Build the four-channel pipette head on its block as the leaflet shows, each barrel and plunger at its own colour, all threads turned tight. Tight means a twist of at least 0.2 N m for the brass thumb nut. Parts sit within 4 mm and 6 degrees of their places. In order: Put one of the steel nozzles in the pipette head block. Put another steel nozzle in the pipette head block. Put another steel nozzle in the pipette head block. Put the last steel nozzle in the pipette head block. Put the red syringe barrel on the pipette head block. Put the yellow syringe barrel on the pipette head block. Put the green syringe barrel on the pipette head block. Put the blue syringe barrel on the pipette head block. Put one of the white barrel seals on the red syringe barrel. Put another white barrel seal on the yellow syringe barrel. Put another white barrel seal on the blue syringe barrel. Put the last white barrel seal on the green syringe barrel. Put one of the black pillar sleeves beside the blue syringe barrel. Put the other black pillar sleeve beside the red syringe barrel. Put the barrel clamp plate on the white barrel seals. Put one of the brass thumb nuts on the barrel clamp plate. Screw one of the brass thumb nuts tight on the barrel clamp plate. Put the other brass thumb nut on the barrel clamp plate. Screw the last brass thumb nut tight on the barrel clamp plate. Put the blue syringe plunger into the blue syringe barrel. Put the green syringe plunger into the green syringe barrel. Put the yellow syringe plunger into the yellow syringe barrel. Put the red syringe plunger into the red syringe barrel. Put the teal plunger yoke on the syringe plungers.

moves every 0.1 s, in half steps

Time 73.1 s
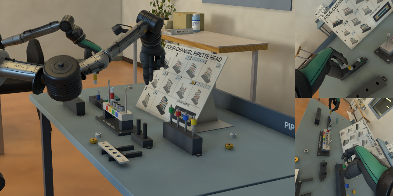C515 R504586637500600499508501600032t515523624i524571625m506571625r490540566l478539560e449568560 L449597743500600500405500469009t515467624i524444626m506442625r490459563l479460557e345573745

L516456399500516500500
L516456399500514500500
L514456398499514502500
L516456399499514502500
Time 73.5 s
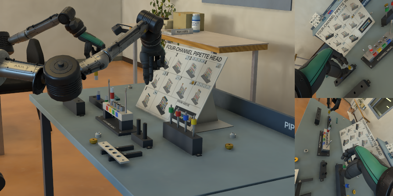C515 R504586637500600499508501600032t515523624i524571625m506571625r490540566l478539560e449568560 L452588721499600501402499480009t515467624i524444626m506442625r490459563l479460557e355571743

L518458400498514499500
L527462403498514499500
L541468407500514500500
L560482418500514500500e576480456
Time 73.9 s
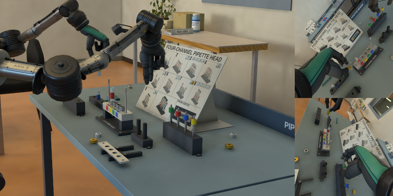C515 R504586637500600499508501600032t515523624i524571625m506571625r490540566l478539560e449568560 L458580701499600500401499489009t515467624i524444626m506442625r490459563l479460557e369569736

L574498431500514500500
L567524451500512500500
L548546467498508499500
L525560485
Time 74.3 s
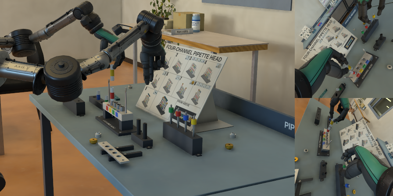C515 R504586637500600500508501600032t515523624i524571625m506571625r490540566l478539560e449568560 L472584690498600500400498498009t515467624i524444626m506442625r490459563l479460557e380568728

L509558495
L500558500501500498500
L499556502
L499544502
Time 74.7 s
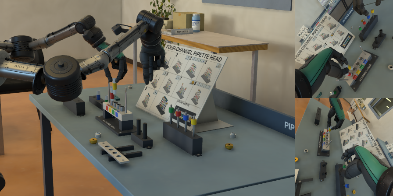C515 R504586637500600500508501600032t515523624i524571625m506571625r490540566l478539560e449568560 L473596689499600500400499498009t515467624i524444626m506442625r490459563l479460557e379574728

L500532500
L500516500
L500506500
hold
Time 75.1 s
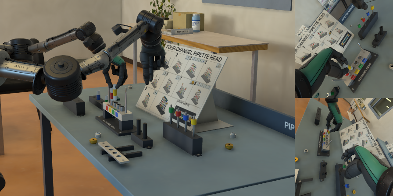C515 R504586637500600500508501600032t515523624i524571625m506571625r490540566l478539560e449568560 L473601689499600500400499498009t515467624i524444626m506442625r490459563l479460557e378576728

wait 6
L500502500502500501500
L503508499504500502500
L503510499
L500510500
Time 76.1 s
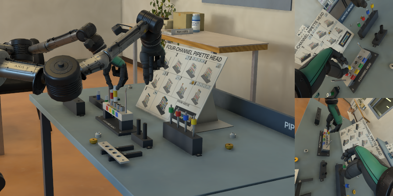C515 R504586637500600500508501600032t515523624i524571625m506571625r490540566l478539560e449568560 L474602689498600502400498498009t515467624i524444626m506442625r490459563l479460557e378577727

L500510500
L500510500
L500506500
hold
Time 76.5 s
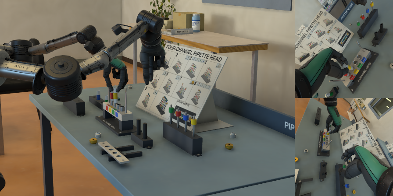C515 R504586637500600500508501600032t515523624i524571625m506571625r490540566l478539560e449568560 L474604689498600502400498498009t515467624i524444626m506442625r490459563l479460557e378577727

hold
L498504499
L498510499
hold
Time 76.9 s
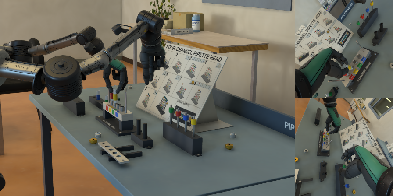C515 R504586637500600500508501600032t515523624i524571625m506571625r490540566l478539560e449568560 L473605689498600502400498498009t515467624i524444626m506442625r490459563l479460557e378578727

L500502500
hold
hold
Lt501499500m500501500
Lt500499500i500501500m500501500
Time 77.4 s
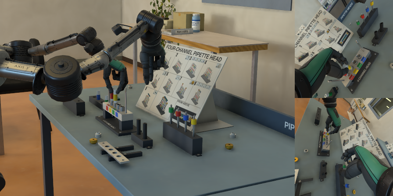C515 R504586637500600500508501600032t515523624i524571625m506571625r490540566l478539560e449568560 L473605689498600502400498498009t515467624i524444626m506442625r490459563l479460557e378578727

Lt500501500i500499500m500499500
Lt500502500i500498500m500498500
Lt500503500i500497500m500497500
Lt500503500i500497500m500497500
Lt500507500i500489500m500492500r500500501l500500501
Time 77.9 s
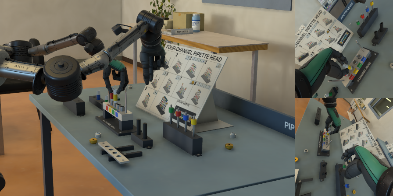C515 R504586637500600500508501600032t515523624i524571625m506571625r490540566l478539560e449568560 L474605689498600502400498498014t515469624i524441626m506440625r490459563l479460557e378578727

Lt500505500i500491500r500500502l500500502
hold
Lm500498500r500500502
Ll500500501
hold
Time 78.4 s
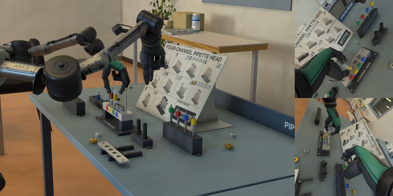C515 R504586637500600500508501600032t515523624i524571625m506571625r490540566l478539560e449568560 L473605689498600502400498498028t515475624i524432626m506432625r491459566l478461559e378578727

L500488500
L498466499e505480503
L502448510e507470503
L508440530500496500500
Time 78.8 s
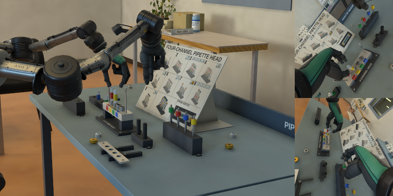C515 R504586637500600500508500600032t515523624i524571625m506571625r490540566l478539560e449568560 L474598691498600502400499498028t515475624i524432626m506432625r491459566l478461559e378575728

L515454558500492500500
L522478585500490500500
L518504603499488497500
L501520608499486497500
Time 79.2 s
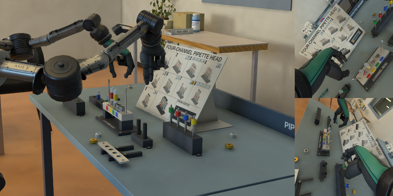C515 R504586637500600500508500600032t515523624i524571625m506571625r490540566l478539560e449568560 L477595709499600501400499490028t515475624i524432626m506432625r491459566l478461559e377572729

L476536604499484497500
L457544593499484497500
L444550582501484498500e429518540
L442552579500486500500e426514536
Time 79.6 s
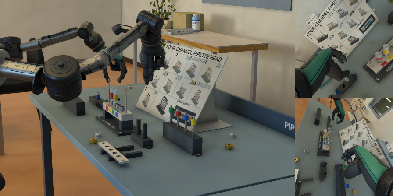C515 R504586637500600500508500600032t515523624i524571625m506571625r490540566l478539560e449568560 L468604728500600501402501479028t515475624i524432626m506432625r491459566l478461559e365576737

L448554570498488499500e434514529
L459554556498490499500
L473554538500492500500
L488554516
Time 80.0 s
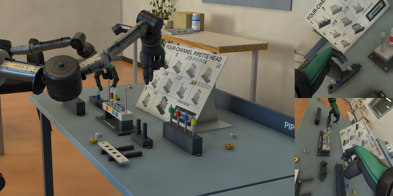C515 R504586637500600500508501600032t515523624i524571625m506571625r490540566l478539560e449568560 L460616738501600500404501472028t515475624i524432626m506432625r491459566l478461559e353579741

L496550505
L500540500
L500524500
hold
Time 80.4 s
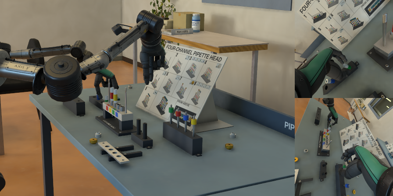C515 R504586637500600500508501600032t515523624i524571625m506571625r490540566l478539560e449568560 L460623738500600500404501472028t515475624i524432626m506432625r491459566l478461559e352582740

hold
L501500498
hold
hold
hold
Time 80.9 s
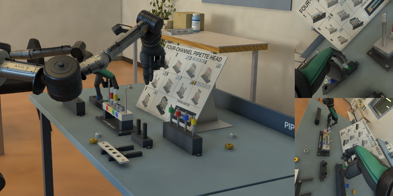C515 R504586637500600500508501600032t515523624i524571625m506571625r490540566l478539560e449568560 L460623738500600500404501472028t515475624i524432626m506432625r491459566l478461559e352582740

Lt500495500i500506500m500505500
hold
Lt500495500i499507500m500505500
Lt500495500i499507500m500505500
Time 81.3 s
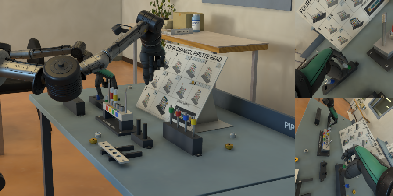C515 R504586637500600500508501600032t515523624i524571625m506571625r490540566l478539560e449568560 L460623738500600500404501472017t515470624i524439626m506437626r491459566l478461559e352582740

Lt500496500i500507500m500505500
Lt500496500i500507500m500505500
Lt500495500i500507500m500506500
Lt500498499i500503499m500501499
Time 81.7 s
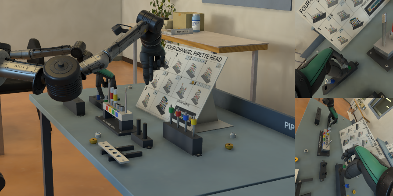C515 R504586637500600500508501600032t515523624i524571625m506571625r490540566l478539560e449568560 L460623738501600500404501472008t515467625i524446627m506442626r491459566l478461559e352582740

Lt500497499m500501499r500500499l501500499
Lr500500498
Ll500500498
Lr499500498
hold
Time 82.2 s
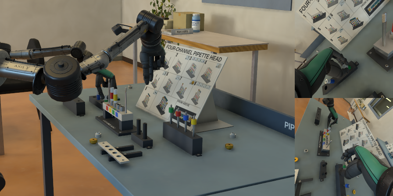C515 R504586637500600500508501600032t515523624i524571625m506571625r490540566l478539560e449568560 L460623738500600500404501472008t515467625i524446626m506441626r490459564l479460557e352582740

hold
L500478500
L498456499
L498436495
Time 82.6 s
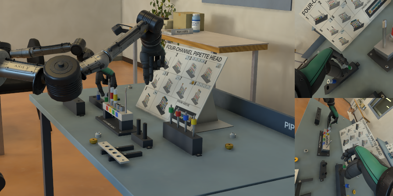C515 R504586637500600499508501600032t515523624i524571625m506571625r490540566l478539560e449568560 L460620738501600500404501472008t515467625i524446626m506441626r490460563l478460557e353581741

L500430487500502500500
L499428464500504500500
L500432438500508500500e518476499
L499436420500510500500
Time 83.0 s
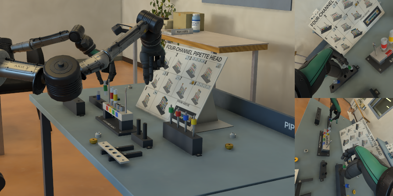C515 R504586637500600499508501600032t515523624i524571625m506571625r490540566l478539560e449568560 L460605731501600500403501475008t515467625i524446626m506441626r490460563l478460557e355576741

L499436411500510500500
L498438409499510502500
L499436411499510502500
L499438411500512500500
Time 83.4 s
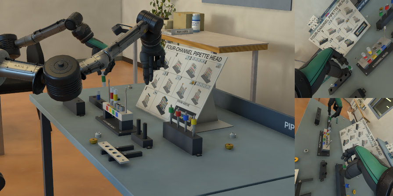C515 R504586637500600499508501600032t515523624i524571625m506571625r490540566l478539560e449567560 L460593715501600500402501481008t515467625i524446626m506441626r490460563l478460557e362573739

L500440410500512500500
L512444408500512500500
L529454410500512500500e564470461
L553474419499512502500
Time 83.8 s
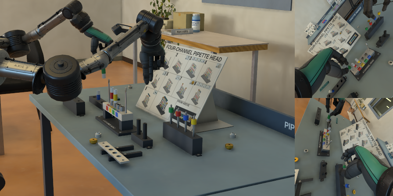C515 R504586637500600499508501600032t515523624i524571625m506571625r490540566l478539560e449567560 L463580694501600500400501491008t515467625i524446626m506441626r490460563l478460557e374568733

L567496432500512500500
L560526451500510500500
L544548467
L522558486499502497500
